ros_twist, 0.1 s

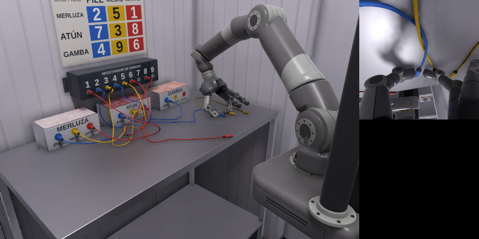R 583 -138 8, -46 -6 -88, -9 -99 11, 16, tips 0 -20 157, 30 122 159, 0 19 160, -30 124 157. Base. Camera -266 682 475, 76 -52 -39, -58 -82 -2

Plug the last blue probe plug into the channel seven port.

twist: {linear: {x: 0.000, y: 0.000, z: 0.000}, angular: {x: 0.00, y: 0.00, z: 0.00}}
gripper: {position: 0.008}
thumb: {thumb_x: 0.000, thumb_y: 0.010, thumb_z: 0.000}
index: {index_x: 0.000, index_y: 0.000, index_z: 0.000}
middle: {middle_x: 0.000, middle_y: -0.010, middle_z: 0.000}
ring: {ring_x: 0.000, ring_y: 0.000, ring_z: 0.000}
cmd_vel: {linear: {x: 0.000, y: 0.000}, angular: {z: 0.00}}
